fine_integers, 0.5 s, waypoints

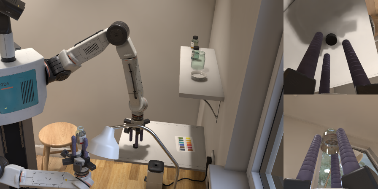R 578 83 370, 0 0 100, -35 -94 0, 41. L 383 538 40, 0 0 -100, -91 -42 0, 51. Camera 1595 -473 1202, -67 57 -48, 62 78 5
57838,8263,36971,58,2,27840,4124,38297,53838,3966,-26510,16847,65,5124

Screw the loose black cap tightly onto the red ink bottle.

57826,8249,37008,15,-14,27840,3192,38125,53791,1328,-26497,16879,-8,4819
